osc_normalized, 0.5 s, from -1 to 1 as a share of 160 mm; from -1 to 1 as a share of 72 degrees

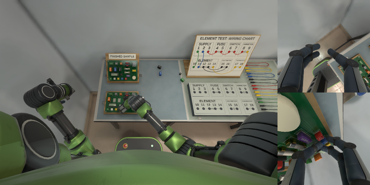R 369 127 -3, -11 63 -77, -88 30 37, 0, tips 0 -10 143, 12 15 148, -12 -3 142. L 362 401 202, 13 40 -91, 74 -65 -17, 19, tips 0 19 145, 12 -18 147, -12 -18 147. Base. Head 0 65. Camera 92 0 851, 42 0 -91, 0 -100 0

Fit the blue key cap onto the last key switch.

[-0.003, -0.010, 0.096, -0.008, -0.006, 0.007, 0.44, 0.000, -0.112, 0.016, 0.000, 0.089, -0.004, 0.000, 0.171, 0.030, 0.000, 0.000, 0.000, 0.000, 0.000, 0.000, 0.70, 0.000, 0.000, 0.000, 0.000, 0.000, 0.000, 0.000, 0.000, 0.000, 0.000, 0.000, 0.000, 0.000, 0.000]
